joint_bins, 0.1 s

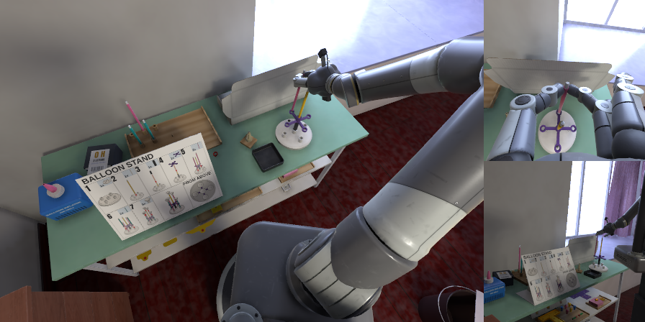R joints 44 40 40 116 -50 -23 104, 741 22 319, 75 40 -53, 50 -87 5, 3, tips 0 -12 175, 30 102 174, 0 14 177, -30 95 176. Torso joints 867. Camera 5 165 938, 48 6 -87, 12 -99 0

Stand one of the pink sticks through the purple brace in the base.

127 129 127 128 129 127 127 0 128 128 128 128 128 128 128 128 128 128 128 128 128
